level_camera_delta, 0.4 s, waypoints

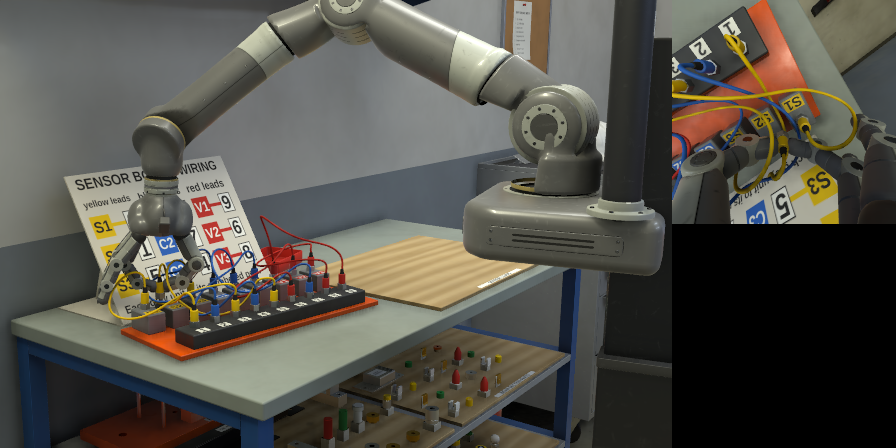R -316 429 1511, -5 100 -1, -98 -5 -21, 7, tips 0 -18 158, 30 95 176, 0 13 160, -30 96 176. Base. Camera 506, 0 20 98, 100 -1 0

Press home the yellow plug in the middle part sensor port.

R512498508500500500493t500513493i500501499m500480488r500500500 B500500500
